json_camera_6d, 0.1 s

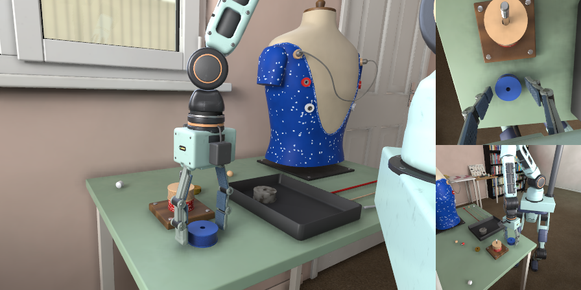R -28 149 539, -4 98 20, 76 -10 65, 80. Base. Camera 286, 4 -98 -21
{"arm": {"position": [-0.028, 0.149, 0.539], "rotation": [-0.654, -0.178, 0.735, 0.755, -0.102, 0.647], "gripper": 0.080}, "base": [0.000, 0.000, 0.000]}

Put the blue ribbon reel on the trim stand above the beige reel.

{"arm": {"position": [-0.028, 0.154, 0.540], "rotation": [-0.655, -0.183, 0.733, 0.755, -0.109, 0.647], "gripper": 0.080}, "base": [0.000, 0.000, 0.000]}
